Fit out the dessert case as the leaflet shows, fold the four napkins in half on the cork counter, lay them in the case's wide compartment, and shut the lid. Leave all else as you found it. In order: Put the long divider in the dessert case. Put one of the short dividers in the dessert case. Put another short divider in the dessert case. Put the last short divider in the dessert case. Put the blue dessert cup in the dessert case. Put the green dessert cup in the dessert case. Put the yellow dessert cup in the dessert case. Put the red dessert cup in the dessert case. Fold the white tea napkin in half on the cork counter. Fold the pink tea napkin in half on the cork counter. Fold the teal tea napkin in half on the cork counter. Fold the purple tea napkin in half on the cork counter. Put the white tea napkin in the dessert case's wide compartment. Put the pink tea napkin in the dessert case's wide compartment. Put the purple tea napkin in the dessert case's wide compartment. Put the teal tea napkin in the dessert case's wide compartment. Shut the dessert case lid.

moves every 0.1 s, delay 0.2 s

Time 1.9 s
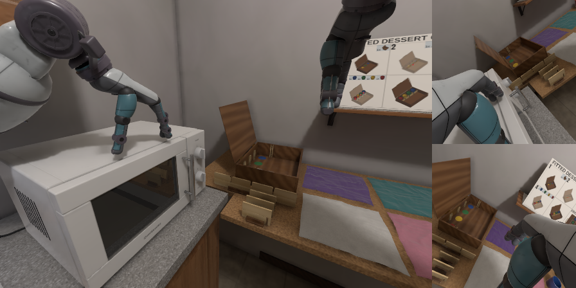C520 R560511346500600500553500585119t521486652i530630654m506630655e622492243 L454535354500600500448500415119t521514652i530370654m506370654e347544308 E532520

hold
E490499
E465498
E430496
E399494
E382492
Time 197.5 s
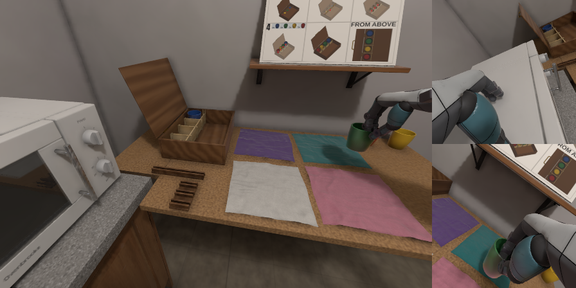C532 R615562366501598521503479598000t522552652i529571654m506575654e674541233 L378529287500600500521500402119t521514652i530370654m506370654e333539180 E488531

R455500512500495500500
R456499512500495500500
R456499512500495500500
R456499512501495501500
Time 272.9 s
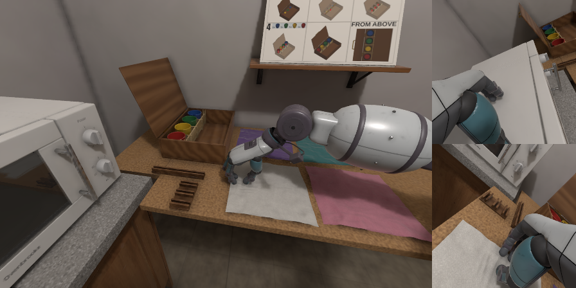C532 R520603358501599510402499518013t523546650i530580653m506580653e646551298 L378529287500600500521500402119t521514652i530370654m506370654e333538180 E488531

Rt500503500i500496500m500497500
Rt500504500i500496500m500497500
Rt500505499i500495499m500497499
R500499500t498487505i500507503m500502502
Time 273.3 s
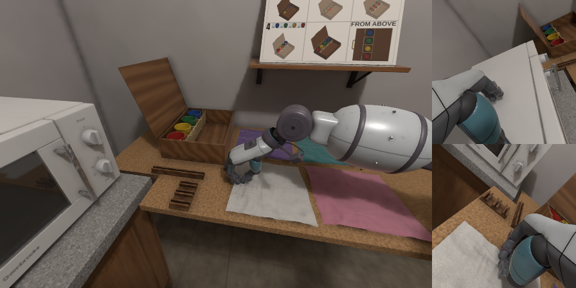C532 R520603358501599510402499518000t523555648i530571651m506574652e646551298 L378529287500600500521500402119t521514652i530370654m506370654e333538180 E488531

R500498500t498490505i500503503m500500503
R500496500t499493504i500502502
R500495500t500501502i500496501m500496501
R501495500t500493501i500503500m500504500
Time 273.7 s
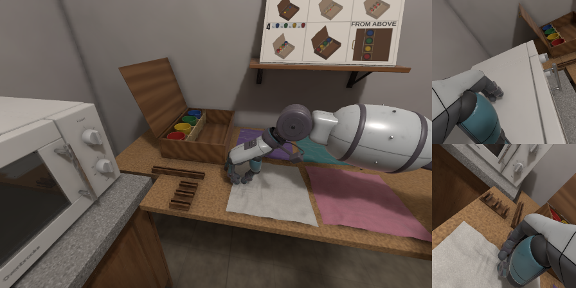C532 R520602358501599510402499518007t521547652i530575654m506574654e646550298 L378529287500600500521500402119t521514652i530370654m506370654e333538180 E488531

R501496500t500489500i500507500m500508500
R502497500499500500500t500486500i500511500m500512500
R502498500t500487500i500512500m500512500
R503499500498500500500t500491500
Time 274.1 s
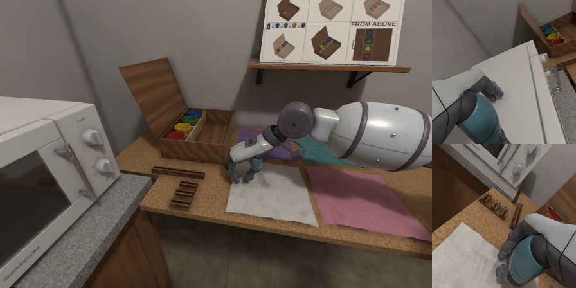C532 R520600358501599510402499518014t521541654i530576655m506576655e646550298 L378529287500600500521500402119t521514652i530370654m506370654e333538180 E488531

R503499500
R503499500498500500500i500502500
R503499500
R503500500499500501500
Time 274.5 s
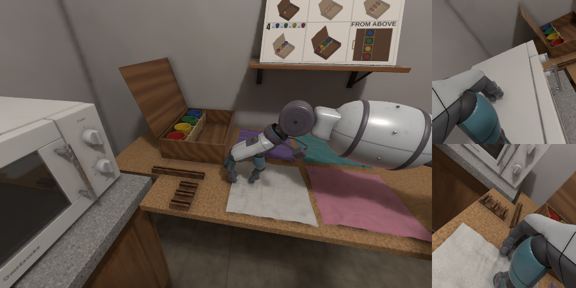C532 R521600358501600508402499517038t521529653i530587655m506588655e646550297 L378529287500600500521500402119t521514652i530370654m506370654e333538180 E488531

R503500500499500501500
R502500500499500500500
R502501500
R501502499
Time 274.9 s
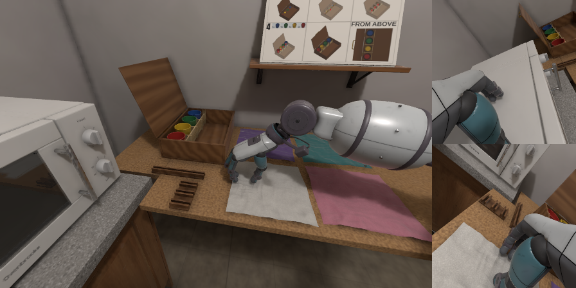C532 R523600357500600506402499517040t521528653i530588655m506588655e647550297 L378529287500600500521500402119t521514652i530370654m506370654e333538180 E488531

R502503499
hold
R501503500
R501503500
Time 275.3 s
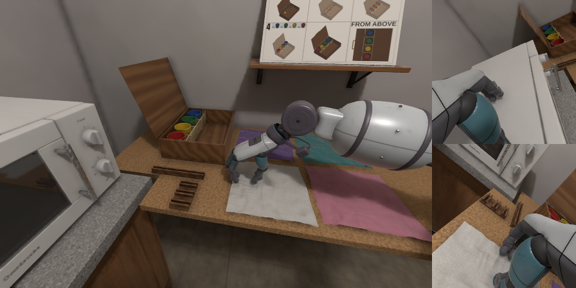C532 R523600357500600506402499517040t521528653i530588655m506588655e647550296 L378529287500600500521500402119t521514652i530370654m506370654e333538180 E488531

R501503500
R500502500
R499502500
hold
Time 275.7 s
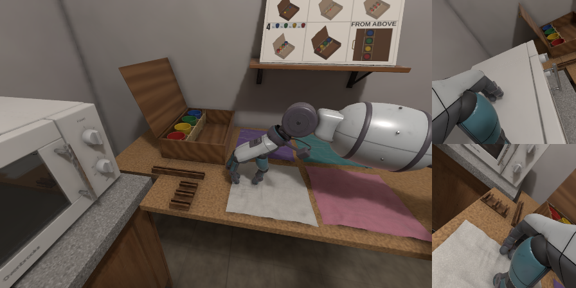C532 R524601357500600506402499517040t521528653i530588655m506588655e648550296 L378529287500600500521500402119t521514652i530370654m506370654e333538180 E488531

R500501500
hold
hold
hold
hold
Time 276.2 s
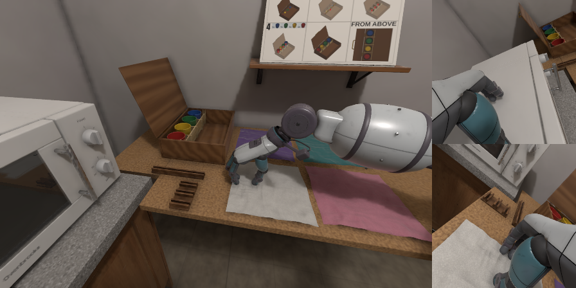C532 R524602357500600506402499517040t521528653i530588655m506588655e648551296 L378529287500600500521500402119t521514652i530370654m506370654e333538180 E488531

hold
R500502500
R500503500
R500504500
R500504501
hold
R500504501499500500500
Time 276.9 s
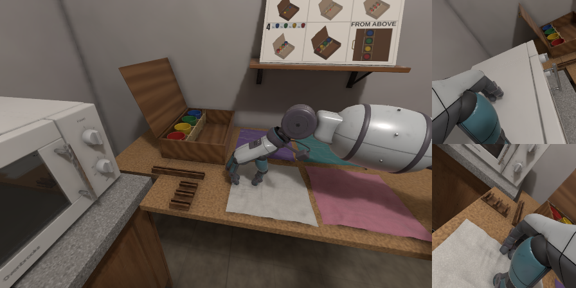C532 R524603357500600506402499517040t521528653i530588655m506588655e648551296 L378529287500600500521500402119t521514652i530370654m506370654e333538180 E488531

hold
hold
hold
Rt501500500
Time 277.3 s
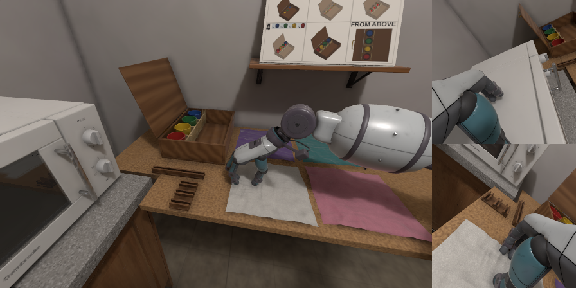C532 R523603357500600505402499518040t521528653i530588655m506588655e647551296 L378529287500600500521500402119t521514652i530370654m506370654e333538180 E488531

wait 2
Rt500502500i500499500m500499500
R501504500t500506499i500497499m500498499
Rt501508499i500495499m500497499
hold
Rt501507499
Rt501507499i500498500m500499500
R500500501500500500500m500499500
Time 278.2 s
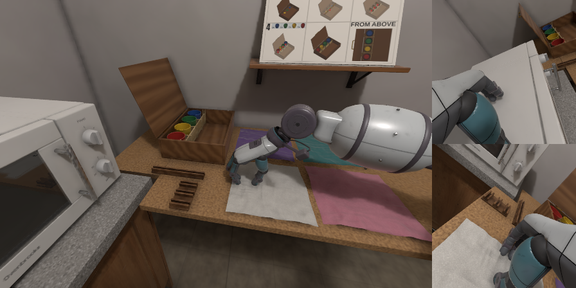C532 R524603357500600505402500518034t521530653i530584654m506585654e647551296 L378529287500600500521500402119t521514652i530370654m506370654e333538180 E488531

Rm500499500
Rt500505499i500499500m500498500
Ri500498500
R500500499m500498500
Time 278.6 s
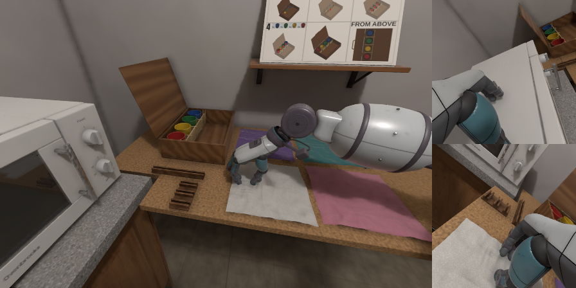C532 R524603357501600505402500518027t522536652i530582654m506584654e647551296 L378529287500600500521500402119t521514652i530370654m506370654e333538180 E488531

Rt499494502i500503501m500501501
R500502500
R500503501
R500505500t500497500i500503501
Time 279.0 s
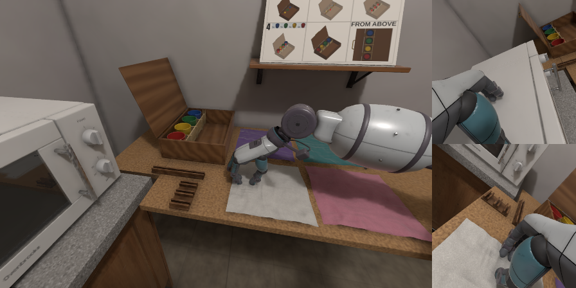C532 R524603357501600505402500518026t522535653i530581654m506583654e647551296 L378529287500600500521500402119t521514652i530370654m506370654e333538180 E488531

Rt500496500i500504501
R500504500
hold
Rt500497501i500505501
Rt500497501
Ri500506501
